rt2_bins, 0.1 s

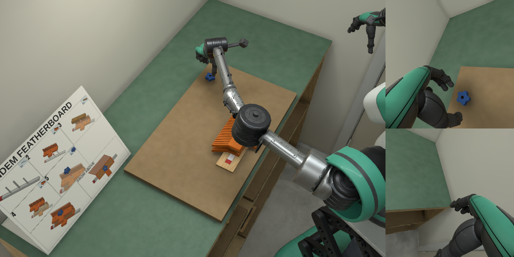R 477 -266 1088, -1 0 -100, 98 -18 -1, 96, tips 15 -12 123, 21 106 124, 4 106 125, -13 107 122, -28 104 102. L 742 182 968, -1 -1 -100, -95 33 1, 52, tips 15 -13 124, 24 -80 125, 6 -80 125, -10 -40 66, -22 -39 60. Base. Camera -221 853 2109, 52 -32 -79, -52 -85 0

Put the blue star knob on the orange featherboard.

0 128 128 128 128 128 128 0 128 128 128 128 128 128 128 128 128 128 128 128 128 128 128 131 127 120 129 127 142 117 128 128 128 128 128 128 128 128 128 128 128 128 128 128 128 128 128 128
